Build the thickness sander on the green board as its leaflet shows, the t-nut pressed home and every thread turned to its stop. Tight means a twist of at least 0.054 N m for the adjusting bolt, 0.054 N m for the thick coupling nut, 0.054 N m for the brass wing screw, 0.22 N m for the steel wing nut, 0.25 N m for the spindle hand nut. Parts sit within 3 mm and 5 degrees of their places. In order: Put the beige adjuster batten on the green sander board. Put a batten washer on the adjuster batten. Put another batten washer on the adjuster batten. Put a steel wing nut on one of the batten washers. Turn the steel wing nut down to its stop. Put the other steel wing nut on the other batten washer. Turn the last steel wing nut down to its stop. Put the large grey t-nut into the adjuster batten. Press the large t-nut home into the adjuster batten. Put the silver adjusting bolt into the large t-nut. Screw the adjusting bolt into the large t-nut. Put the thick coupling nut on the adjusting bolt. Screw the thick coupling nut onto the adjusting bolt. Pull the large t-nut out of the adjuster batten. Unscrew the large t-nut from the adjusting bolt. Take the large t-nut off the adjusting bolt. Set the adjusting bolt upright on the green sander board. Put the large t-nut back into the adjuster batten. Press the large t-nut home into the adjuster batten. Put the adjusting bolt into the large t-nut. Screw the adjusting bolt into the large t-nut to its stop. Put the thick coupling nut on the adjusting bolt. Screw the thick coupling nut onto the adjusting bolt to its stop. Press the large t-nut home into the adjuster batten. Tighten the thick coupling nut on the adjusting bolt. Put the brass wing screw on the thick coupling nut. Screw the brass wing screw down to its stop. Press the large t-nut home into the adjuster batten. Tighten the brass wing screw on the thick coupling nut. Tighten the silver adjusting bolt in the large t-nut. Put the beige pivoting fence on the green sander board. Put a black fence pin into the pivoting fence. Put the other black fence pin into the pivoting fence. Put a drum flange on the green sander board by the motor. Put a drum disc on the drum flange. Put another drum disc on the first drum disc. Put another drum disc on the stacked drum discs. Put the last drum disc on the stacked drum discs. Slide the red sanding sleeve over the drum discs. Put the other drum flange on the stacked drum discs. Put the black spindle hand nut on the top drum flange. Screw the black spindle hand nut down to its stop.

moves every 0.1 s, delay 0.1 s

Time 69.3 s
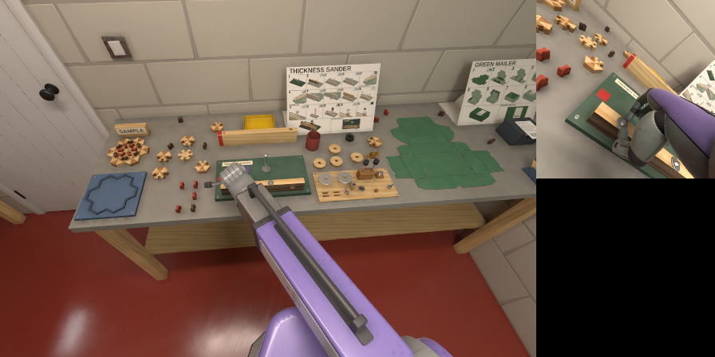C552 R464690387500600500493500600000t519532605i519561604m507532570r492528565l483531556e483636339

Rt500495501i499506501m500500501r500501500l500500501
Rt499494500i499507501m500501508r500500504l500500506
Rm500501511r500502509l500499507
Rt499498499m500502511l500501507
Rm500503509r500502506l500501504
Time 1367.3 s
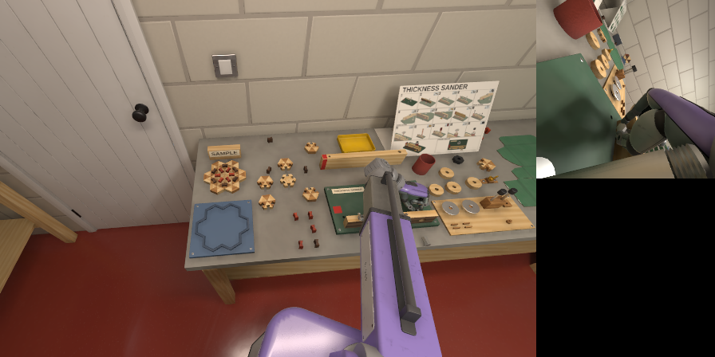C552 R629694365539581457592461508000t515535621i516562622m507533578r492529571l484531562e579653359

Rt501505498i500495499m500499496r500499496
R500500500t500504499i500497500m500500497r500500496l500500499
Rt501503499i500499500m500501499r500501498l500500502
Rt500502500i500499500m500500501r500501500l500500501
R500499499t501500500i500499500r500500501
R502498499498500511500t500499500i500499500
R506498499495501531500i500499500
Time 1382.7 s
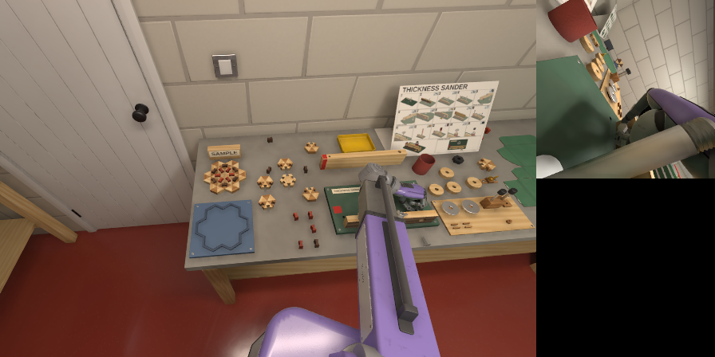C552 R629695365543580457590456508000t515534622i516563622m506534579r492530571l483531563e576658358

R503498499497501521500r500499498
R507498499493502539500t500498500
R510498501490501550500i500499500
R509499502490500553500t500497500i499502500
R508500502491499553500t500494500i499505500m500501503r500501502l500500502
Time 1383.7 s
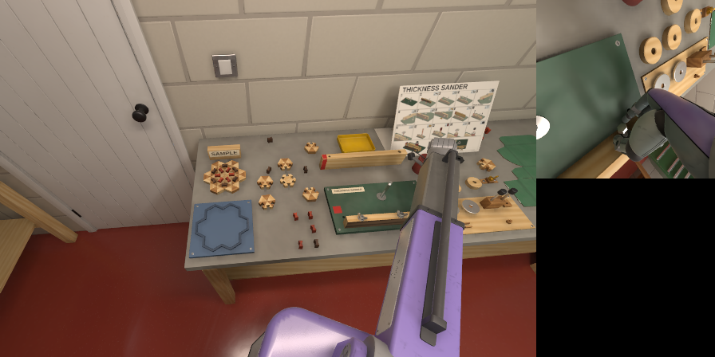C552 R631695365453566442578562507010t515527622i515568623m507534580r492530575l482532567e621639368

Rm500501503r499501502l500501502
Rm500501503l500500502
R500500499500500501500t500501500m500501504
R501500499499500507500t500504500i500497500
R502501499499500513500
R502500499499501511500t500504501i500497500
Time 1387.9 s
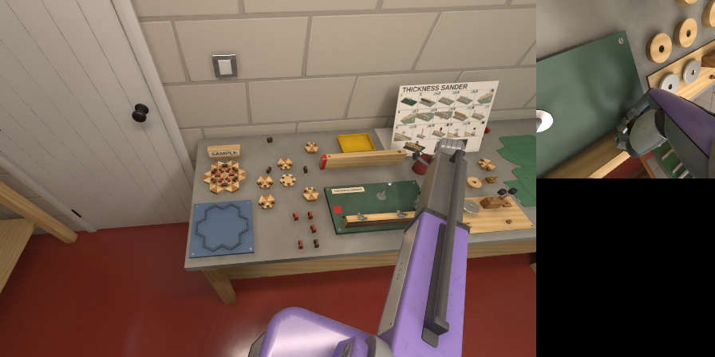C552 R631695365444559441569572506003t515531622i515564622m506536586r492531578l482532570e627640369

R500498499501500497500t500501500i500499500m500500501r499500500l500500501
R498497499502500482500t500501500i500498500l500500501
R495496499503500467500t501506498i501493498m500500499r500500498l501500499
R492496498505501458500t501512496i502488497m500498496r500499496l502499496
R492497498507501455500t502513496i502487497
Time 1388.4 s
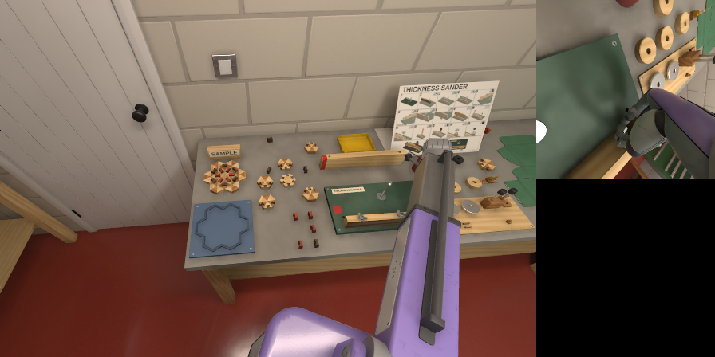C552 R631695365463574443587549507001t515533621i516562622m506536586r491531578l482532570e617639368

R492498498509500454500m500498496r500499496l502499496
R492499498510500454500t502511496m500498496r500499496l501499496
R492500498509499454500t501509497i501490498m501498496r500499496l501499496
R492501499507498457500t501506498i501493499m501499496r500499496l501499496
R494501499505498472500t500504498i500496499m500499496r500499496l501500497
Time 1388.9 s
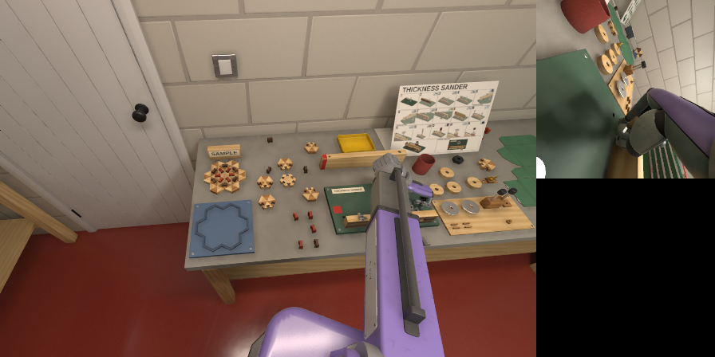C552 R630695365528585455596473507000t515534622i516561622m507533580r491529572l483530563e584649360

R497501500t500503499i500497499r500499496
Rt500502499m500501498r500500497l500501501
R499500500500500499500t501505498i501493498
Rt502508498i502490498m500500498r500500497l500501500
Rt502510497i502487497m500500496r500500496l500501498
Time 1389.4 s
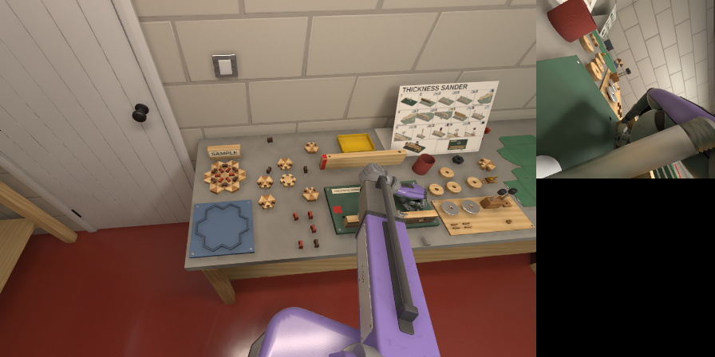C552 R629695365543580458589456507000t515534621i516562622m507533576r492529569l483530561e576657358

Rt501504499i501493499m500500498r500500498l500500499
R500500499500500501500t500499500i499500500m500500502r500500501l500500501
R502499499498501512500t500499500i500501500m500500503r500500502l500500501
R505498500495501531500t500498500i500501500
R508498500492501546500i500501500l501500501
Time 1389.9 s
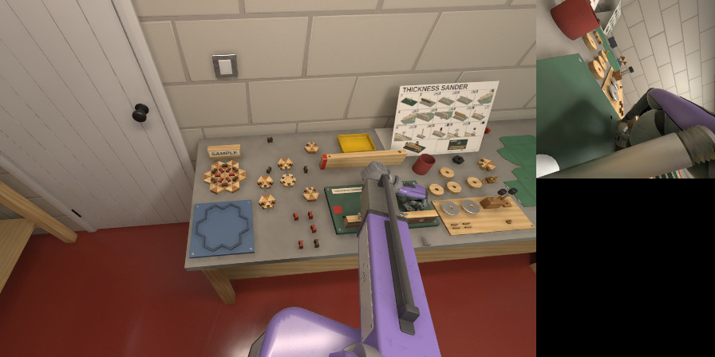C552 R629695365534583456594465507000t515534621i516564623m507533576r492529569l483531560e578656358

R509499501490500552500t500498500
R509500502490500553500t500495500i500504500r500500501l500500501
R508500501492499553500t500494500i500505500m500501503r500501503l500500502
R507500501495499543500
R504499500498500523500t500497501m500501503r500501503l500500506
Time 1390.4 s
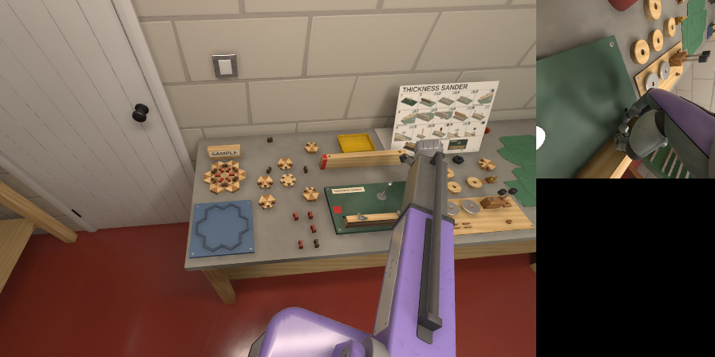C552 R630695365461572443585551507008t515528621i516569623m507533578r492529571l483531561e611639366

Rm500501503r499501506l499501507
Rm500501503r500501503l500501504
R500499498500500500500m500501503r500501503l500501502
Rm499501503r500501502l500501502
Rm499501503
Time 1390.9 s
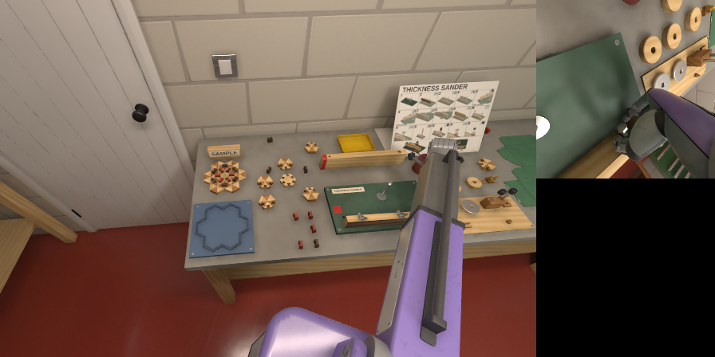C552 R631695365453566442579562506012t515526622i516570623m507535582r492531577l482532567e621639368

R500500499500500501500t500503500i499503501m499501504l500501503
R501500499499500507500t500506500i499500501
R502501499499500514500i500495500m500501502
R502501500499500511500t500505500i500492500l500500501
Rt500504500i501493499
Rt500500499i500497500
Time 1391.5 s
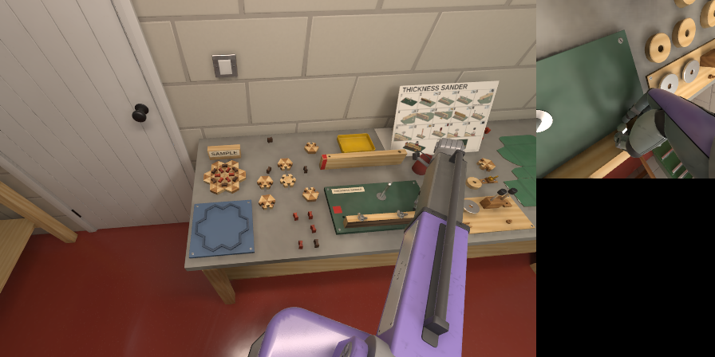C552 R631695365445559441570571506005t515531622i515567623m506536586r491532579l482532570e627640369

R499498498500500497500t501505498i501496499m500499499r500499498l501500500
R498497498501500483500t501509497i501492499m500498496r500499496l501499497
R496496498503500467500t502513495i502487497l501499496
R493496499506501458500i501489498m501498496r500499496l501499496
R492497498508501455500t502514496i502488497m501498496r500499496l502499496
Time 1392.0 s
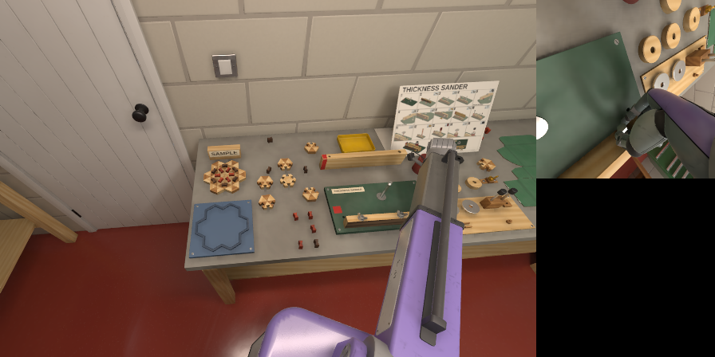C552 R631695365458570442583555506000t515534621i516562622m506535583r492531576l483531567e617639368

R492498498509500454500t501513496m500499496r500499496l502500496
R492499498509499454500t502512496m500499496r500499496l501500496
R493501498509499455500t501510497i501490498m500499496r500499496l501499496
R493502498508499457500t501507498i501492498m500499496r500499496l500499497
R495501499505499472500t501506499i500494499m500499496r500499496l500500498
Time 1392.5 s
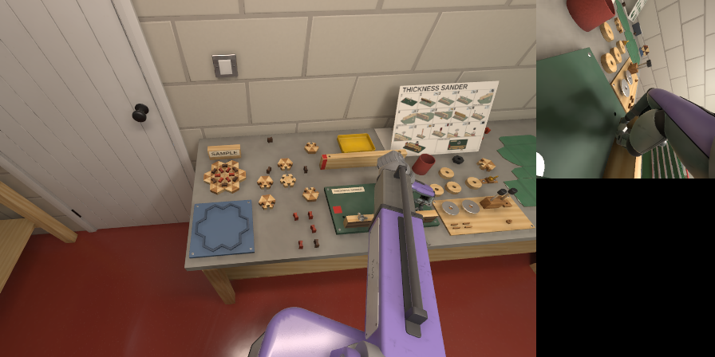C552 R630695365521586454598480508000t515535621i516562622m507533578r492529571l484531561e584649359

Rt501505499i500496499m500500497r500500496
Rt501504499m500501499r500501498l500501502
Rt501503499i501496499m500501502l500501503
Rt501507497i501491498r500501500
Rt501504499i501495499m500500501r500500499l500500501
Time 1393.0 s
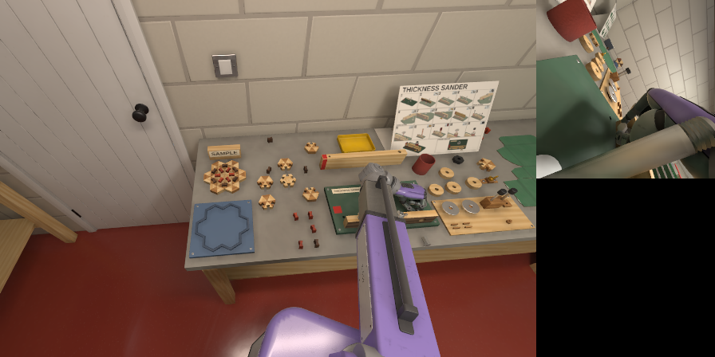C552 R629695365542580458590456507000t515535622i516563622m507533576r492530568l483531560e576657358

Rt500499500i499500500m500499498r500499499l500499499
R502499500498500511500i500501500
R505499500495501530500t500499500
R508498500492501546500t500498500i500501500
R509498501490500552500
R509499501490499553500t500495500i500505500m500500501r500500501
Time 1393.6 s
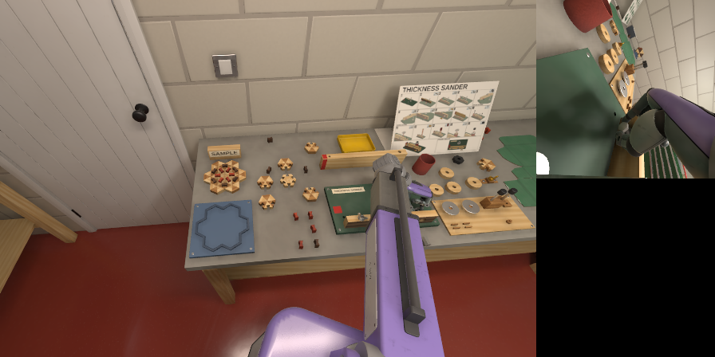C552 R630695365512587452599490508001t515533622i515566622m507532574r492529568l483530559e588647360

R509500501492499553500t500492500i500507500m500501503r499501504l500501505
R507500501495500543500t500492500r499502505
R504499500498500523500t500495500i499502500m500503509r499502505l500500506
R501499499r500502504l500501507
Ri500498500m499502507r500501503
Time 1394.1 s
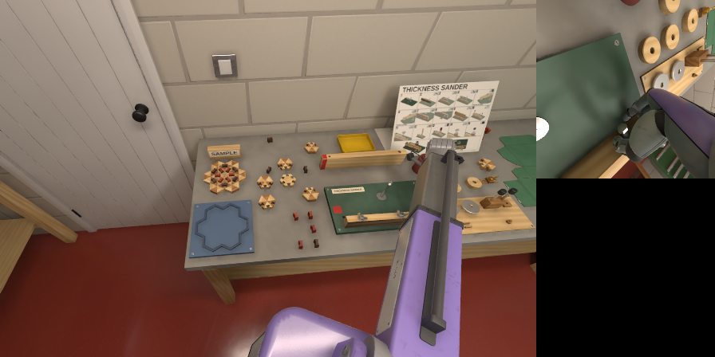C552 R630695365453567442579561507013t515525622i515572623m507534578r491530573l483531564e620639368

Rr500500502l500502504
Ri500499500m500501503r500500502l500501502
Rm500501502l500501502
R501500499499500504500t501503500i500501500
R501500499499500512500t500507500i500497500
R502500499499500513500t500504500i500494500
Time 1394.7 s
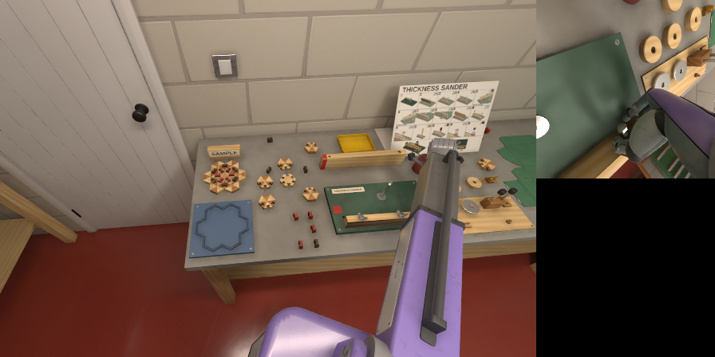C552 R631695365452566442578563506014t515524622i515571623m506536586r491532578l482532570e622639368

R501500499499500508500t500504500i501492499
Rt500503500i500498500
R500499499500500500500t500503500i500499500
R500499499t500504500i500501500
Ri500498500
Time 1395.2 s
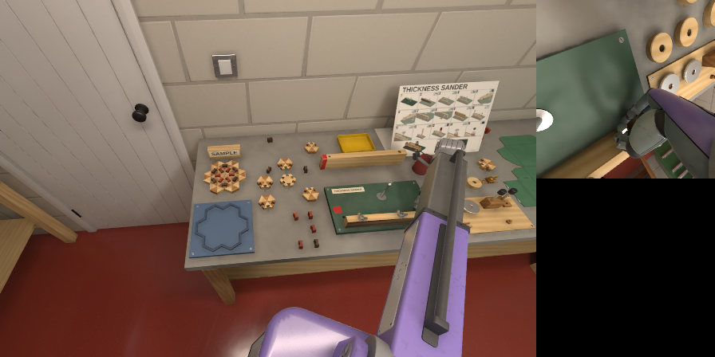C552 R631695365444559441570572505004t515531622i515565623m506536586r491532578l482532570e627640369

R499498499501500490500t500502500i500498500
R496497499502500474500t500499500i500499500
R494496499504501461500i500498500
R492497498506501456500t500505499i500497500r500500499
R493497498508500455500t501511497i501492498m500499497r500499496l501500498
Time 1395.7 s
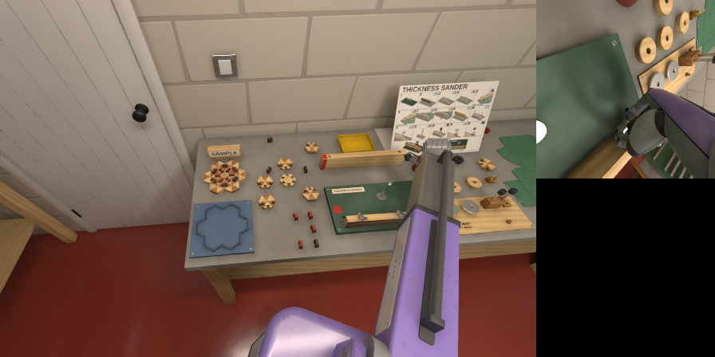C552 R631695365464574443588548506003t515532622i516563622m506536586r491532578l482532570e613639367

R492498497509500455500t502515495i502487497m500498496l501499496
R492500498510499455500m500498496r500499496l502499496
R492501498509498455500m500498496r500499496l502499496
R494501499506498464500t501512496m500498496r500499496l501500496
R496501500503499480500t501510497i502491498m500499496r500499496l501499496
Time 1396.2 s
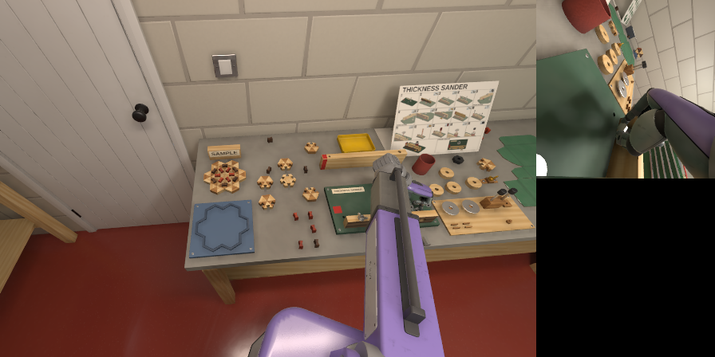C552 R630695365528585455596473508000t515535622i516562622m506534582r492530574l483531565e581651359

R499500500501500493500t500507498i501493499m501499496r500499496l501499496
Rt500505498i500495499m501499496r500499496
Rt501504499i500496499m500499496r500499496l500501499
Rt500503499i500497499m500500498r500500498
Rt500501500i500499500m500500501r500500501l500500501
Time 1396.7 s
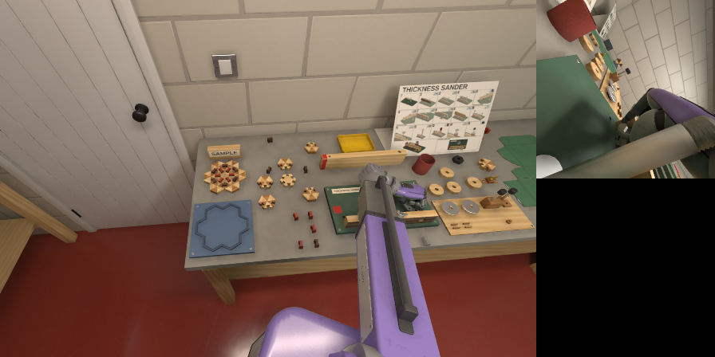C552 R629695365543580457589456507000t515534622i516563622m507532575r492529568l483531559e576658358

R500500499499500504500t500501500i501500500m500501502
R503499499497501521500t500499500i500501500
R507498500494501539500m500500501
R509497501491501550500t500498500
R509499501490500553500t500497500i500502500
R509500501491499554500t501493500i500506501m500501503r500501502l500500502
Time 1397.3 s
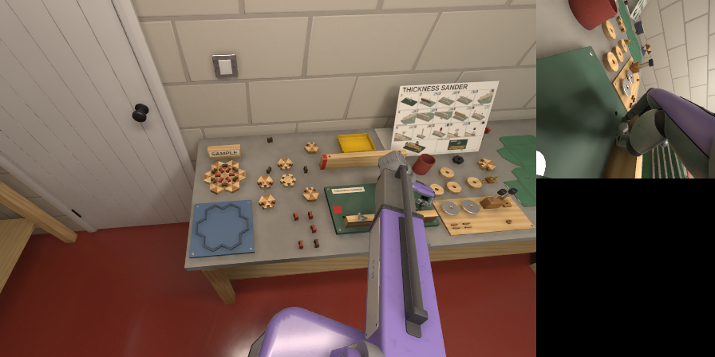C552 R630695365505587450600499508001t514533622i516565623m507533577r492529570l483530560e591645361

R508501501493499551500m500502505r500501503l499501505
R506499500496499534500t500496500i499502500m499503505
Rm499502506r500501503l500500503
Rr499501503l500501502
Rm500501503r499501503l500501502
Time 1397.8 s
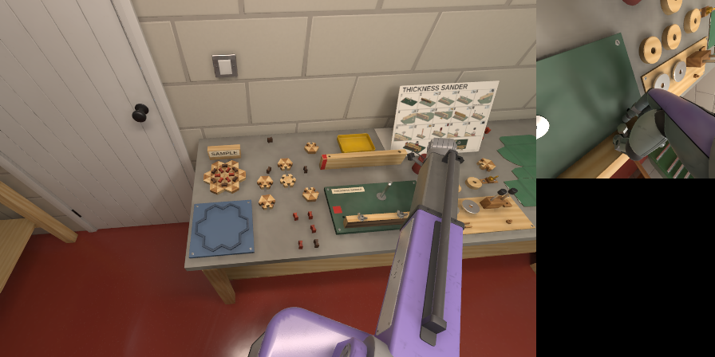C552 R631695365453566442579561507011t515527622i515569623m506535583r492530574l482531565e621639368

Rm500501502r500501503l500501502
Rl500501502
Rl500501504
Rr500500501
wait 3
R501500500499501508500t500504500i500496500
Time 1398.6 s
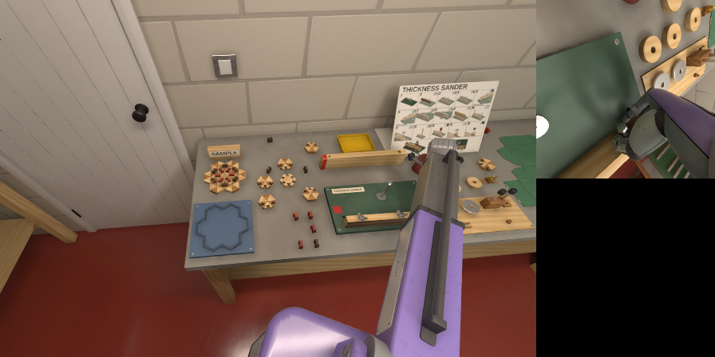C552 R631695365453567442579561506011t515526622i515569623m506536587r492531579l482532570e621639368

R502501500499501515500t500505500i501495500
R502501500499500513500t500505500i501495500
Rt500505500i501496500
R500499499500500500500t500504499i500496500m500500499r500500499
R500499499501500496500t500501500i500499500m501500500
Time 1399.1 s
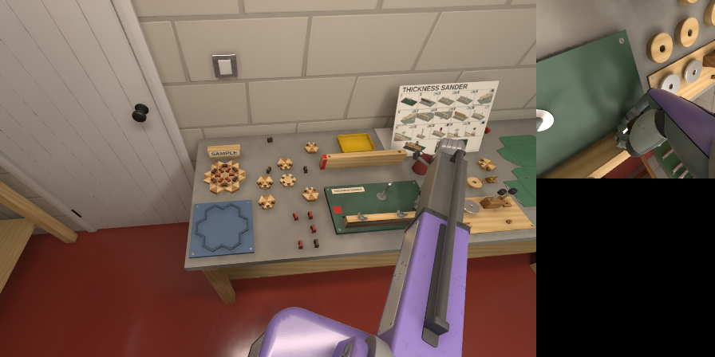C552 R631695365444558441569572505002t515533622i516563622m506536587r492531579l482532570e628640369

R498497499502500483500t500502499i500498499
R495496498503500467500t501508498i501493499m500499498r500499497l500500499
R492496498505501457500t502513495i502488497m500498496r500499496l501499496
R492497498507501455500t502513496i502487497m500498496r500499496
R492498498509500455500i502486497m500498496r500499496l502499496
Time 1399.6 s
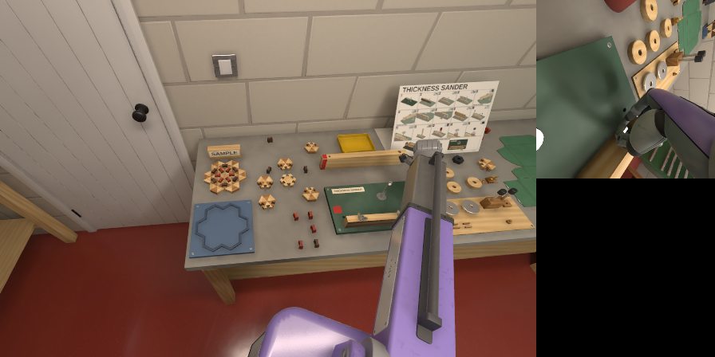C552 R630695365475580445594534507000t515535621i516562622m507535584r492531576l482532567e610639366

R492499498509499455500m500498496r500499496l501499496
R492501498509499454500t501509497i501490498m500499496r500499496
R492502498508499457500t501507498i501493499m500499496r500499496l501499496
R494501499505498471500t501505498i501495499m500499496r500499496l501500497
Rt501503499i501496499r500499496
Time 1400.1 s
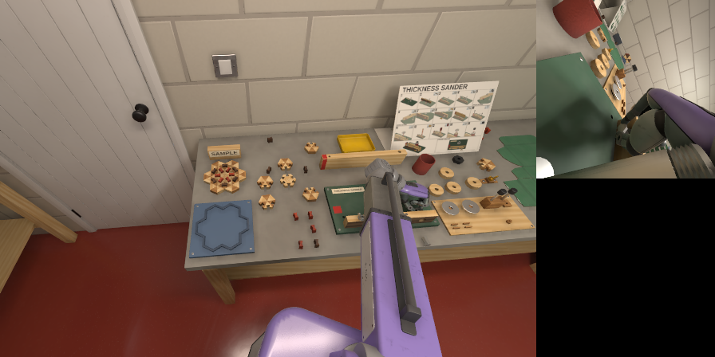C552 R629695365538582457592461507000t515534622i516562622m507533578r492529570l484530561e579654358

Rt500501499i500496499m500501499r500500498l500501501
Rt500502499m500501501r500501500l500501503
Rt501504499i501493499
Rt501502500i501497500r500500499l500500501
Rt500500501i501500500m500499499r500499499l500499498
R502499499498501511500t500499500i500501500
R505499500495502531500t500499500
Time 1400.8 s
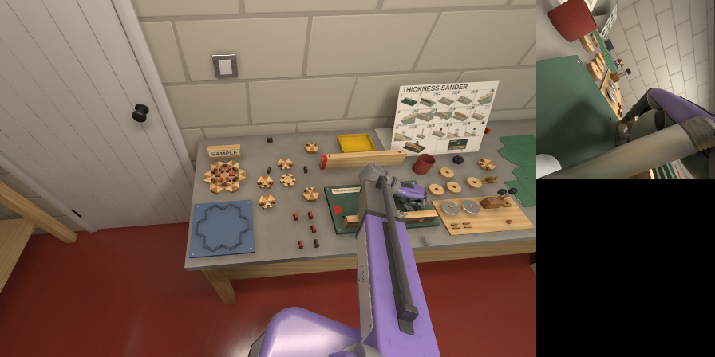C552 R629695365543580458590456508000t515534622i516563622m507533577r492529569l483531561e576657358

R508498500492502546500t500498500i499500500
R509498501490500552500t500498500i500501500
R509499501490499553500t500495500i499504501m500500501l500500501
R508501501492499553500t500495500i499505500m500501503r500501503l500500504
R506500501495500542500t500496500i499503500m500500505l500501508
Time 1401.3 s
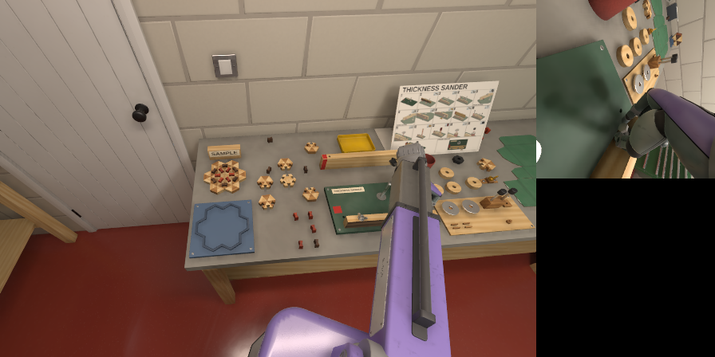C552 R630695365481582445596527508003t515531622i516566623m507532576r492529569l483530560e603640365

R504499500498500523500i500501500m500501506r499501503
Rm500501505r499501503
R500499498500500501500r499501503
Rm499501503r500501503l500501502
Rm499501502r500501503l500501502
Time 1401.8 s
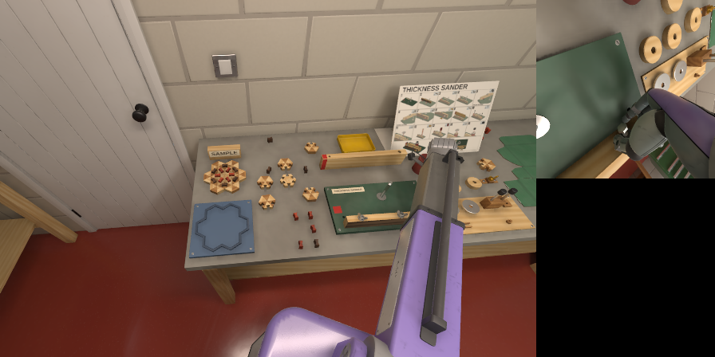C552 R631695365453566442578562506009t515527622i515569623m507534583r491530575l482531567e621639368

R500500499500500501500t501502500i500499500m500502503l500501503
R501500499499500508500t500505500i500496500m500502502
R502500499499501514500
R502500500499501511500t500504500i500495499
Rt500501500i500499500
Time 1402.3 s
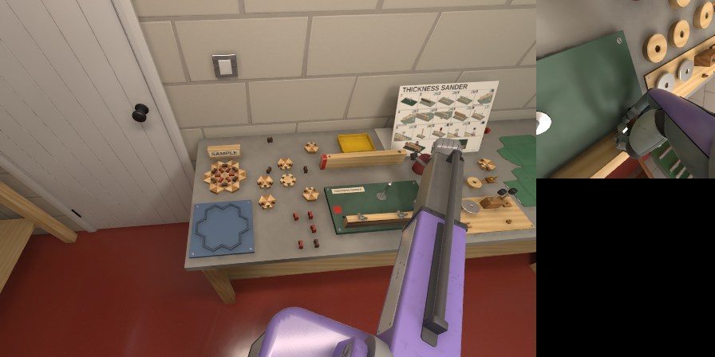C552 R631695365446561442572569505005t515531622i515566623m506536587r491531579l482532570e626640369

Rt501504498i501495499m500500498r500499498l500500499
R499499499501500497500t501509497i501491498m500498496r500499496l501500497
R498498499502500483500t501511496i502487497m500498496l502499496
R495496498503500467500m500498496r500499496l502499496
R493496498505500457500t501511496m500498496r500499496l501499496
